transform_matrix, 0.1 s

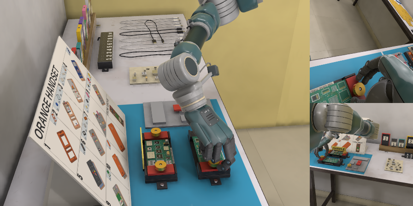R 446 111 45, 0 0 -100, -62 78 0, 32, tips 15 23 124, 24 70 125, 6 70 125, -10 40 66, -21 39 59. Base. Camera 631 740 616, -7 -84 -54, -100 9 -2
matrix: -0.785 -0.620 0.005 0.446 -0.620 0.785 0.005 0.111 -0.006 0.001 -1.000 0.045; gripper: 0.032; thumb: 0.015 0.023 0.124; index: 0.024 0.070 0.125; middle: 0.006 0.070 0.125; ring: -0.010 0.040 0.066; little: -0.021 0.039 0.059
base: 0.000 0.000 0.000

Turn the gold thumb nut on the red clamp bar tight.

matrix: -0.337 -0.942 0.005 0.447 -0.942 0.337 0.000 0.111 -0.001 -0.004 -1.000 0.044; middle: 0.007 0.070 0.125; ring: -0.010 0.040 0.065
